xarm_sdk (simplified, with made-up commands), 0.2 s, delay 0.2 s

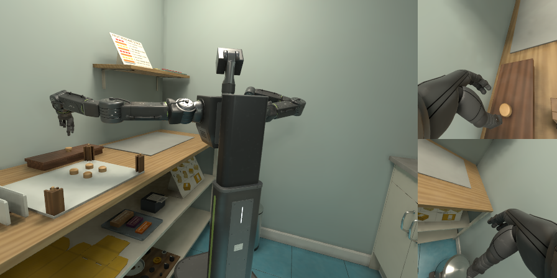R 406 -286 226, 0 0 -100, 100 0 0, 81, tips 13 -10 103, 18 89 104, 3 90 105, -11 90 102, -24 88 86. L 389 720 150, 2 2 -100, -100 -1 -2, 50, tips 12 -8 104, 20 -70 105, 6 -71 105, -9 -33 56, -18 -33 50. Base. Camera -918 526 406, 89 -40 -22, -40 -91 6
right.set_servo_cartesian([405.7, -286.3, 226.0, -179.9, 0.0, 90.0])
right.set_gripper_position(850)
right.move_thumb(12.5, -10.4, 103.3)
right.move_index(17.7, 89.0, 104.3)
right.move_middle(3.3, 89.6, 105.3)
right.move_ring(-10.5, 89.9, 102.2)
right.move_little(-23.7, 87.9, 85.8)
left.set_servo_cartesian([389.3, 719.8, 149.8, -179.0, 1.2, -89.2])
left.set_gripper_position(532)
left.move_thumb(12.2, -7.5, 104.4)
left.move_index(20.5, -70.5, 105.4)
left.move_middle(5.6, -70.7, 105.1)
left.move_ring(-8.7, -33.4, 55.6)
left.move_little(-18.3, -32.6, 50.0)
base.move(0.0, 0.0, 0.0)

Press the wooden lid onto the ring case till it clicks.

finish()
